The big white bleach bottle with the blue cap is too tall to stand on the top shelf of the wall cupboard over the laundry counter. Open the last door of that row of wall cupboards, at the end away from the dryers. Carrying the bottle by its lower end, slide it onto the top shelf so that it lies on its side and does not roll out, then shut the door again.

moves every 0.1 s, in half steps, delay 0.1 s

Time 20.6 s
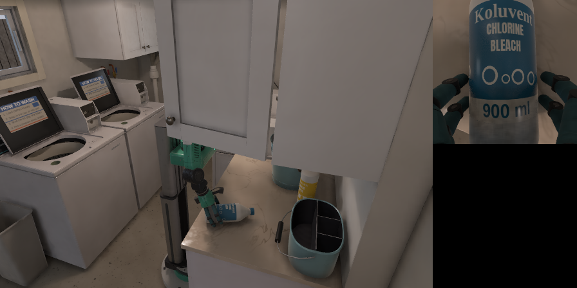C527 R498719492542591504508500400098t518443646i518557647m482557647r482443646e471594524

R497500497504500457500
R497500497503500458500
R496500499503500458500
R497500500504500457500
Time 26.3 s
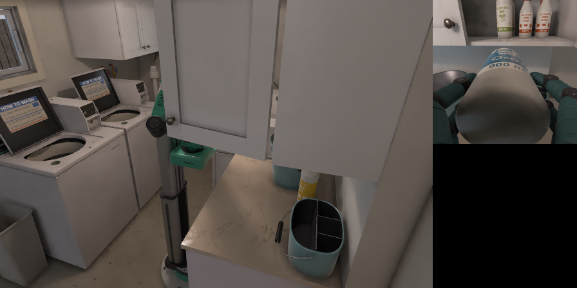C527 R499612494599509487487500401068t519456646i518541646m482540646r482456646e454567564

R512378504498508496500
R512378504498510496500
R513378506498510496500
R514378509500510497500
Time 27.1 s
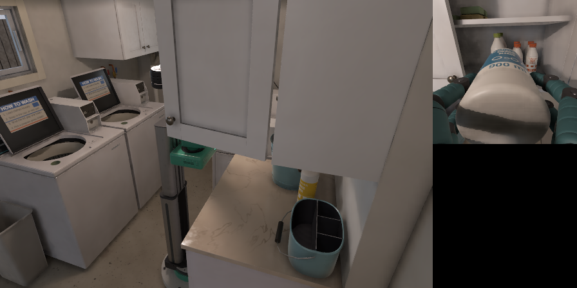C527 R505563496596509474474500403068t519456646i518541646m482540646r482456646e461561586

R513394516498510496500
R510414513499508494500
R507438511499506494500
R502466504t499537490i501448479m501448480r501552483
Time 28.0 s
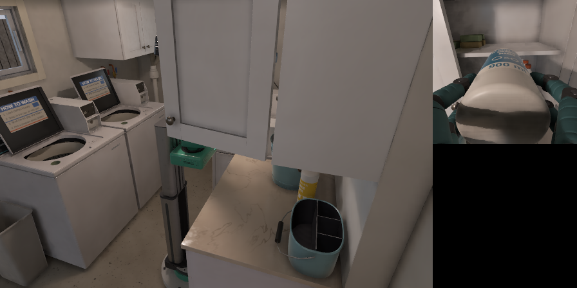C527 R508538499594508467467501406068t519456646i518541646m482540646r482456646e462561589

R499478502i501448479m501448480r501552483e500482500
R499462502i501448479m501448480r501552483e500464500
R499448502498500496500i501448479m501448480r501552483e500454500
R499444502i501448479m501448480r502552483e500456497
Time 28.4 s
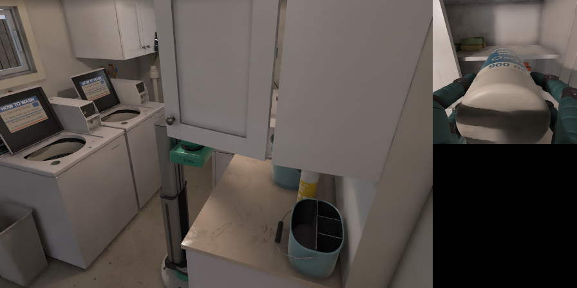C527 R508533499594508467467500406068t519456646i518541646m482540646r482456646e462557589

R499446502498500496500i501448479m501448480r502552483e500458497
R499456502i501448479m501448480r502552483e500458500
R499470502i501448479m501448480r502552483e501458506
R499486502i501448479m501448480r502552483
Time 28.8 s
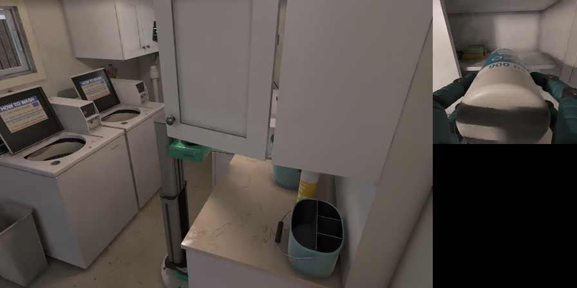C527 R508524499594507467467500406068t519456646i518541646m482540646r482456646e462549589

Ri502448479m502448480r502552483
Ri502448479m502448480r502552483
Ri502448479m502448480r502552483
Ri502448479m502448480r502552483
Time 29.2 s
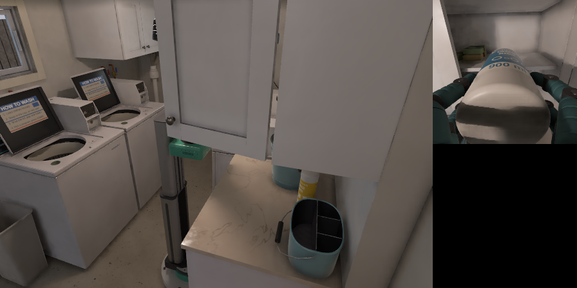C527 R508523499594507467467500406068t519456646i518541646m482540646r482456646e462546590

Ri502448479m502448480r502552483
R508496499i502448479m502448480r502552483
R519496495i502448479m502448480r502552483
R541494487i502448479m502448480r502552483
R559494481i502448479m502448480r502552483
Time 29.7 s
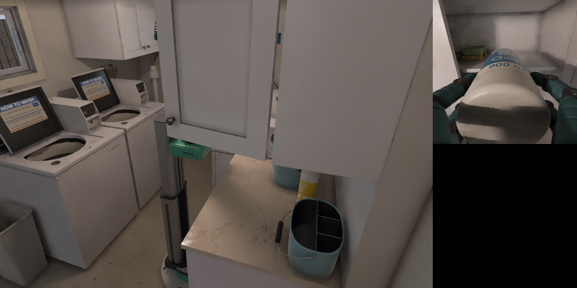C527 R511523498594507467467500406068t519456646i518541646m482540646r482456646e462546589

R577496475i502448479m502448480r502552483
R588498471i502448479m502448480r502552483
R596496467i502448479m502448480r502552483
R600496468i502448479m502448480r502552483
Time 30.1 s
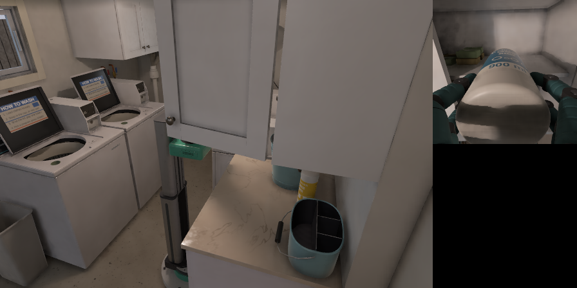C527 R527523492594507467467500406068t519456646i518541646m482540646r482456646e464546584

R600498468i502448479m502448480r502552483
R600498468i502448479m502448480r502552483
R599496467i502448479m502448480r502552483
R596496467i502448479m502448480r502552483
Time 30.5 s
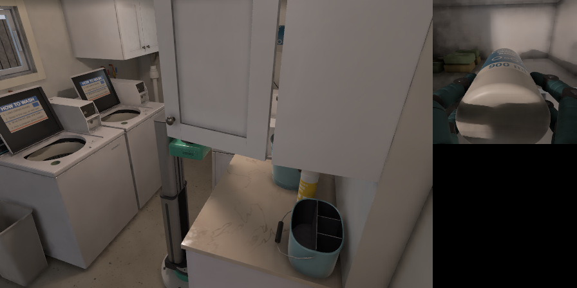C527 R548524485594507467467500406068t519456646i518541646m482540646r482456646e469548574

R591498471i502448479m502448480r502552483
R584498473i502448479m502448480r502552483
R573496477i502448479m502448480r502552483
R563496479i502448479m502448480r502552483
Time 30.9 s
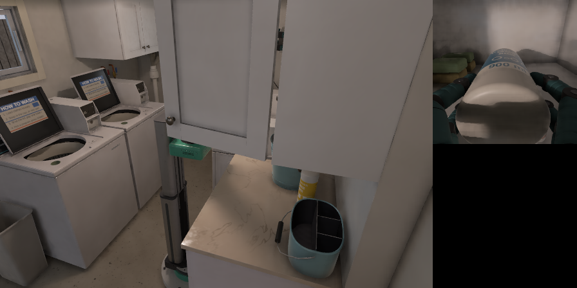C527 R567525478594507467467500406068t519456646i518541646m482540646r482456646e479553562

R552498483500500497500i502448479m502448480r502552483
R541500487498500499500i502448479m502448480r502552483
R530502491500500500500i502448479m502448480r502552483
R521506494500500503500t499531493i502456485m502457486r502543488
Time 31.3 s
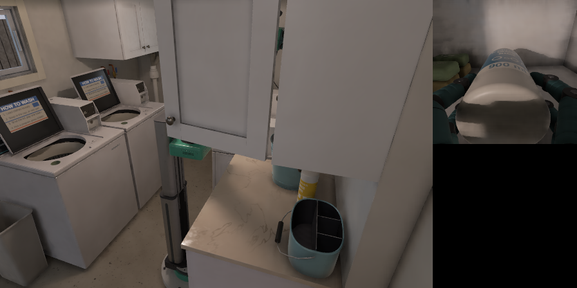C527 R577526474594508467467500406068t519456646i518541646m482540646r482456646e487559553

R514504496500500503500t500512499i501482498m501482498r501517499
R508500496t500499500i500501500m500501500r500499500
R506500499500500500500t500497500i500503500m500503500r500497500
Rt500496500i500504500m500504500r500496500
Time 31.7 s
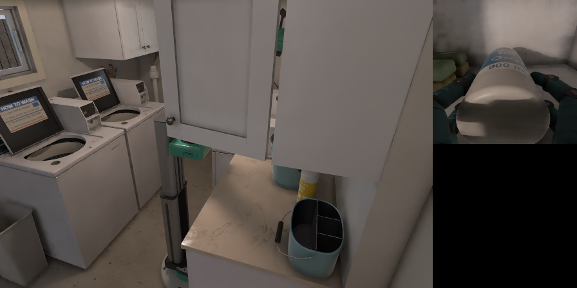C527 R580527473594511467467500406072t519454646i518542647m482542646r482455647e491563549

Rt500485500i500517500m500517500r500485500
Rt500488500m500518500r500485500
Rt500492500i500512500r500491500
Ri500503499m500504499
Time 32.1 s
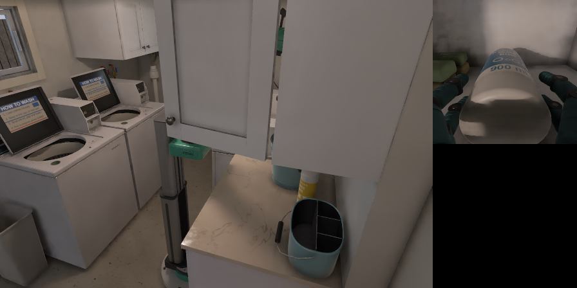C527 R580527474594511467467500406099t519442646i518557647m482558647r482441647e491563549

Rm500498500r500502500
hold
hold
R493500502
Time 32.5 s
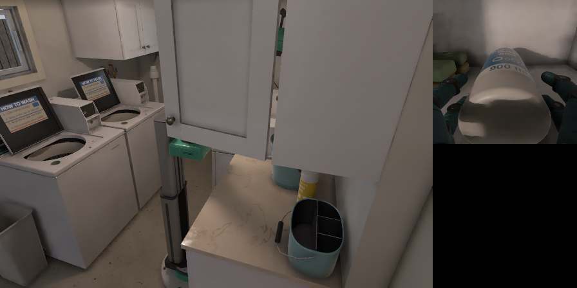C527 R580527474594511467467500406100t519442646i518558646m482559646r482442647e491563549

R483500505
R468498510
R457498514
R445496520
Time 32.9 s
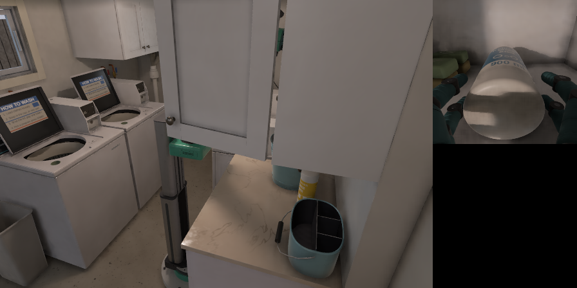C527 R576527475594511467467500406100t519442646i518558646m482558646r482442647e488560552

R436496522
R425498526500500503500
R415498529502500504500
R405498531503500505500
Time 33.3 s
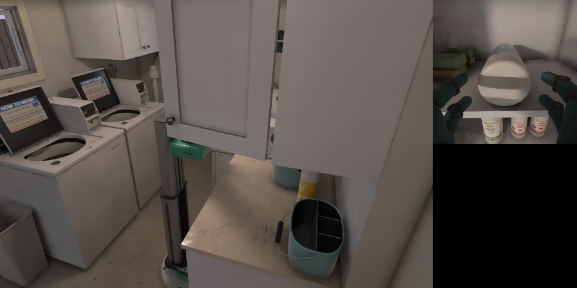C527 R562526480594511467467500406100t519442646i518558646m482558647r482442647e479553562

R398498533502500507500
R403500534502500507500
R416500530502500507500
R440500521
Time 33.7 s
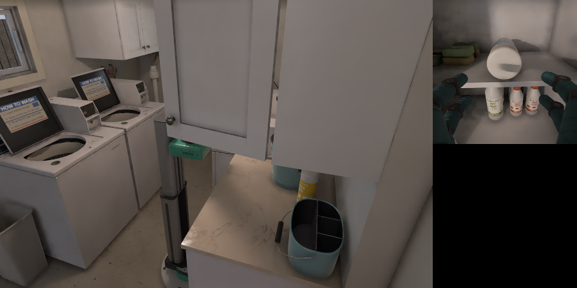C527 R542526487593515467467500406100t519442646i518558646m482558647r482442647e470548574

R463500511502500504500
R483500505
hold
R500500500
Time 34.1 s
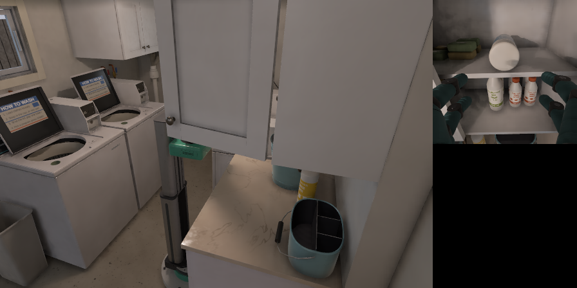C527 R535526489593517467466500406100t519442646i518558646m482558647r482442647e467547578

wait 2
R487500503502500501500
R472502506502502504500
R447502508502506507500
R425504514505508509500
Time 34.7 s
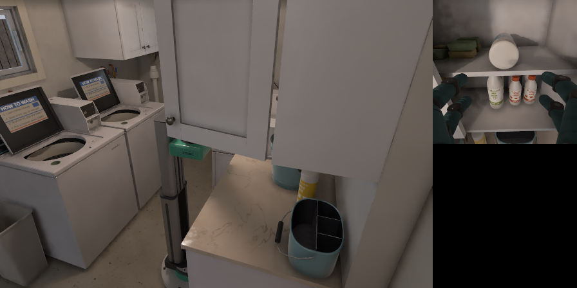C527 R533526490592519467466500406100t519442646i518558646m482558647r482442647e466547579

R404504517508510512500
R391506520509512515500
R387506522509512515500
R387508525509514515500
